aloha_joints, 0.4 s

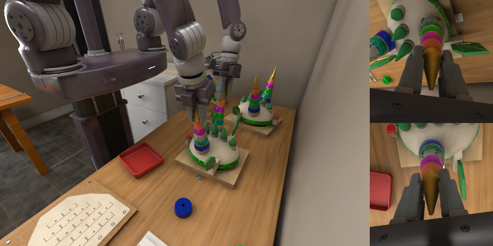R joints -21 24 34 99 41 22 68, 388 -2 998, -1 26 -97, 100 9 1, 24. L joints 10 22 34 105 35 26 -72, 386 191 998, 0 -26 -97, 48 85 -23, 24. Torso joints 828. Base. Camera 606 -400 1251, -48 71 -51, 84 54 -3
[0.180, 0.376, 0.601, 1.829, 0.610, 0.459, -1.249, 0.25, -0.369, 0.415, 0.601, 1.734, 0.709, 0.391, 1.191, 0.25, 0.828, 0.000, 0.000, 0.000]

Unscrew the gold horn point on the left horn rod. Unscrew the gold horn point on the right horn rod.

[0.182, 0.450, 0.445, 1.931, 0.637, 0.441, -0.286, 0.00, -0.364, 0.288, 0.799, 1.596, 0.622, 0.440, 0.280, 0.00, 0.823, 0.000, 0.000, 0.000]
